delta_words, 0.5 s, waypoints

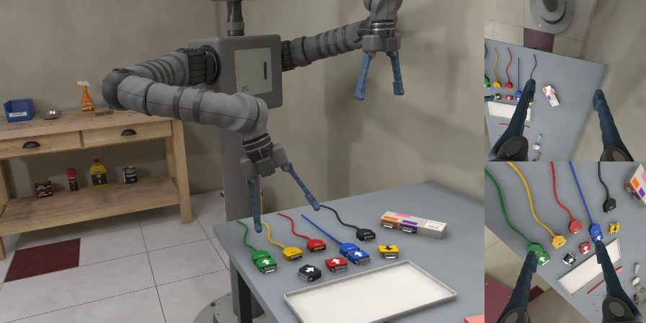R 78 390 847, 32 94 -7, 95 -32 2, 124. L 382 171 1161, 0 100 0, 93 0 37, 124. Camera 492, -2 29 96, 100 6 0

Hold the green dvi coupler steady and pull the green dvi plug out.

R left 53 up 1 near 51 tipnear 17 ccw 15 tipleft 16 L right 0
